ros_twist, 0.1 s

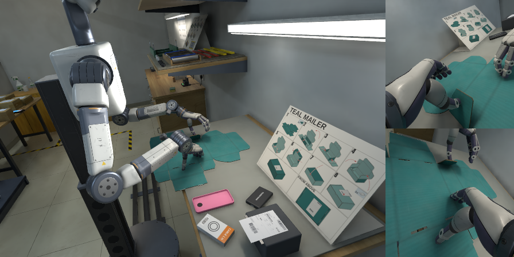R 364 -109 930, -9 14 -99, 70 71 4, 96, tips 15 -12 123, 21 106 124, 5 106 125, -13 107 122, -28 104 102. L 478 64 983, 20 -45 -87, -76 49 -43, 68, tips 14 -6 124, 21 -88 126, 4 -88 125, -12 -89 122, -28 -91 109. Base. Camera 223 -959 1540, 18 87 -45, 96 -26 -11

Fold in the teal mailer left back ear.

right_twist: {linear: {x: 0.000, y: 0.000, z: 0.000}, angular: {x: 0.00, y: 0.00, z: 0.00}}
right_gripper: {position: 0.096}
right_thumb: {thumb_x: 0.000, thumb_y: 0.000, thumb_z: 0.000}
right_index: {index_x: 0.000, index_y: 0.000, index_z: 0.000}
right_middle: {middle_x: 0.000, middle_y: 0.000, middle_z: 0.000}
right_ring: {ring_x: 0.000, ring_y: 0.000, ring_z: 0.000}
right_little: {little_x: 0.000, little_y: 0.000, little_z: 0.000}
left_twist: {linear: {x: -0.002, y: -0.070, z: -0.101}, angular: {x: 0.28, y: 0.15, z: -0.08}}
left_gripper: {position: 0.066}
left_thumb: {thumb_x: 0.000, thumb_y: 0.000, thumb_z: 0.000}
left_index: {index_x: 0.000, index_y: 0.000, index_z: 0.000}
left_middle: {middle_x: 0.000, middle_y: 0.000, middle_z: 0.000}
left_ring: {ring_x: 0.000, ring_y: 0.000, ring_z: 0.000}
left_little: {little_x: 0.000, little_y: 0.000, little_z: 0.000}
cmd_vel: {linear: {x: 0.000, y: 0.000}, angular: {z: 0.00}}
